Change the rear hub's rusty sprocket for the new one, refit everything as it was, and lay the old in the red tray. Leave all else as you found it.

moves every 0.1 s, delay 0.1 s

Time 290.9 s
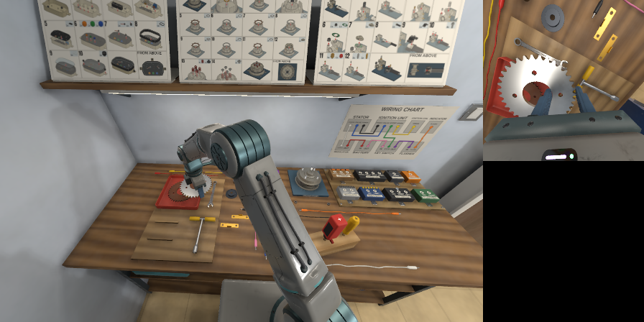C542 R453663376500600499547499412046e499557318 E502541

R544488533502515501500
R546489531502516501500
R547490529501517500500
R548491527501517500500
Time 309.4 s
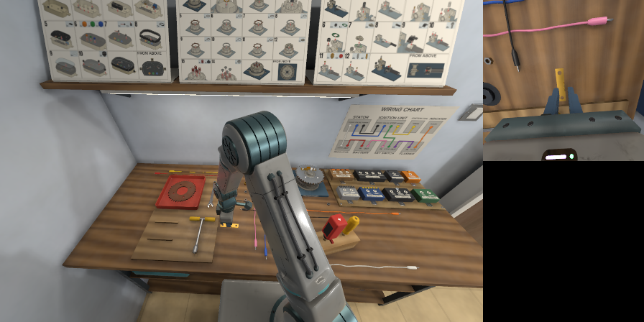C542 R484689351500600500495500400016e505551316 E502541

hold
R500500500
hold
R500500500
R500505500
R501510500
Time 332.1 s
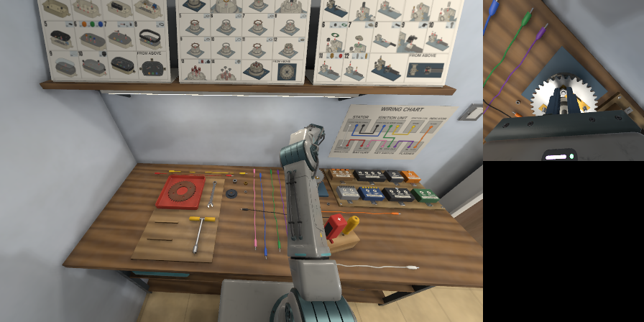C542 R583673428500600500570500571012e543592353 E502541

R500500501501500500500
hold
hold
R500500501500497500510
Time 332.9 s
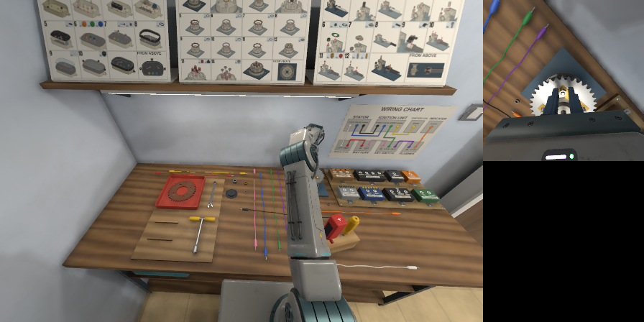C542 R583673428500600500565500576018e543592353 E502541

R501500500500452500500
R500499500500448500500
R500499500500447500500
R500500500500447500500
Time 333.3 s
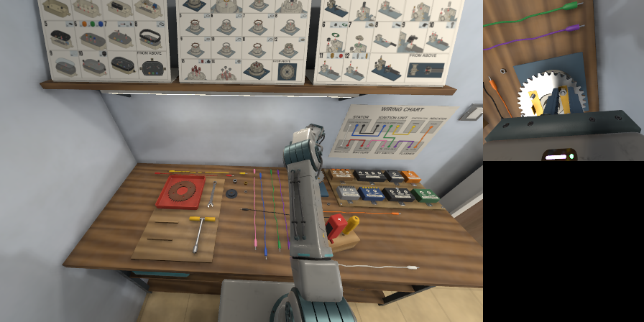C542 R583673428500600500505500600018e546590352 E502541

R500500499499447500500
R500500499499448500500
R500500500500448501500
R500500500500447501500e507498498
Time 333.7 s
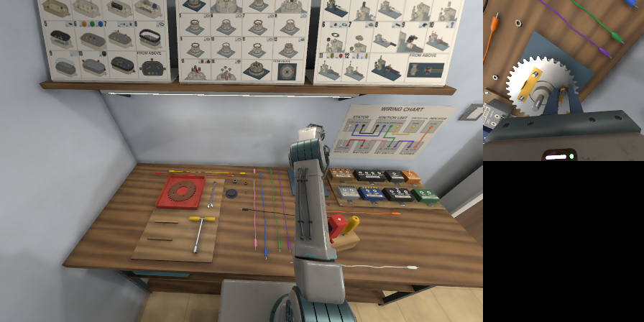C542 R583673428500600500433500574018e549588351 E502541

R500499500500447500500
R499500500499447500500
R500500500499448500500
R501500500500448500500
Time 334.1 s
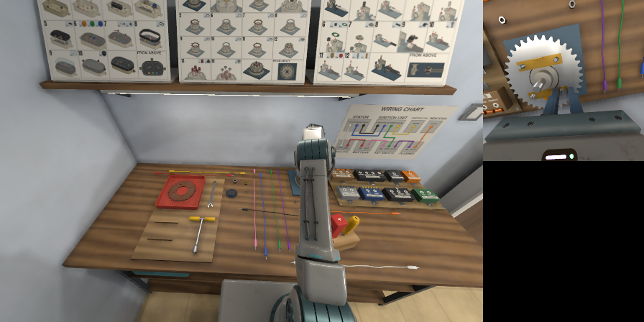C542 R583673428500600500400500505018e553587350 E502541

R500499500500447500500
R500500499500447500500
R500500500500448500500
R500500500500448500500
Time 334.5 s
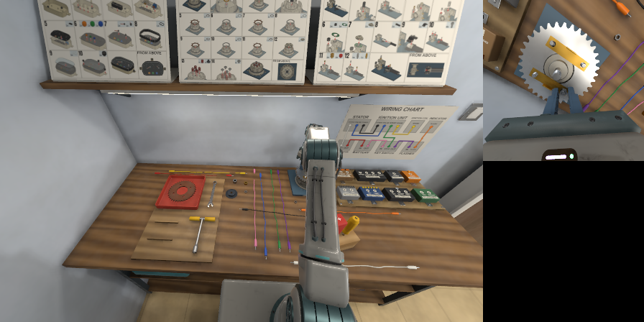C542 R583673428500600500419500441018e557586349 E502541

R500500500500449500500
R500500500500455500500
R500499500500463500500
R499499500500471500500
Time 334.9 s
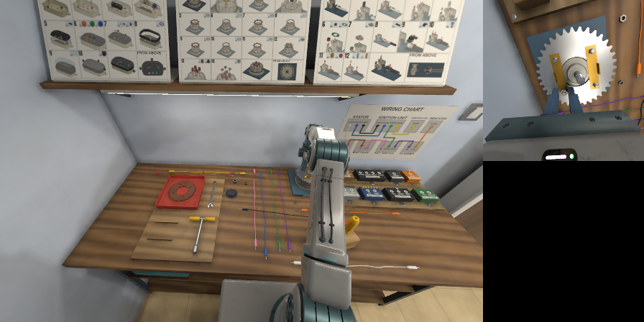C542 R583673428500600500489500401018e561585347 E502541

R500500500499478500482
hold
R500501500500501500500
R500501500501515500500
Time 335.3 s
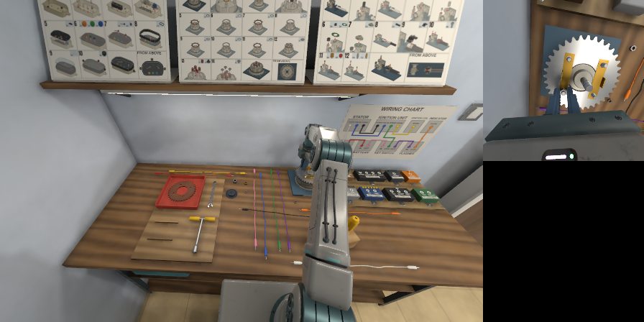C542 R583673428500600500521500402012e563586347 E502541

R500501500501528500500e492499503
R500501500500540500500
R500501500500548500500
R500501500500552500500
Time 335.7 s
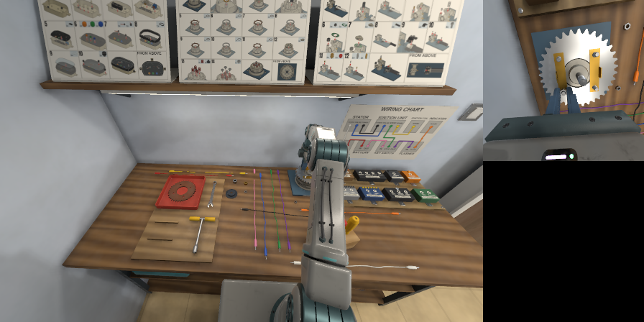C542 R583673428500600500492500400012e560585348 E502541

R500501500500553500500
R500501500500553500500
R500501500500553500500
R500501500500553499500
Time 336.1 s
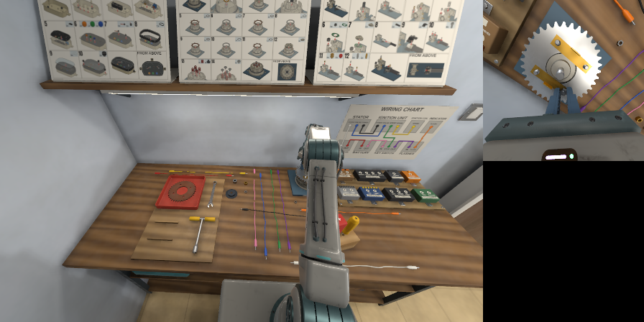C542 R583673428500600500425500433012e557586349 E502541

R500501500500553499500
R500501500500552500500
R500501500500552500500
R500501500500553500500e488505504
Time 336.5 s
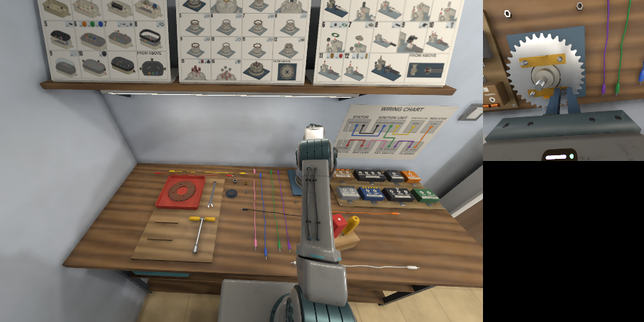C542 R583673428500600500401500515012e553587350 E502541

R500501500500553500500
R500501500500553499500
R500501500500553499500
R501501500500553500500
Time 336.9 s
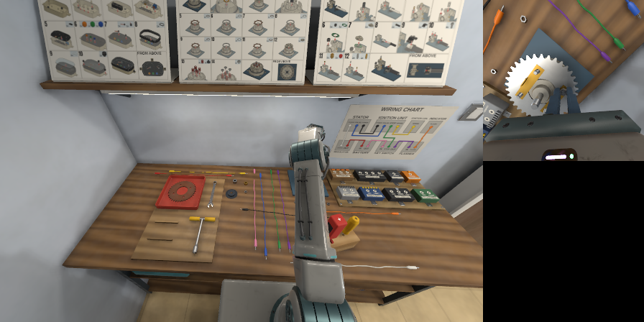C542 R583673428500600500441500580012e549589351 E502541

R501501500500553500500
R500501500500553499500
R500501500500553499500
R500501500500553499500
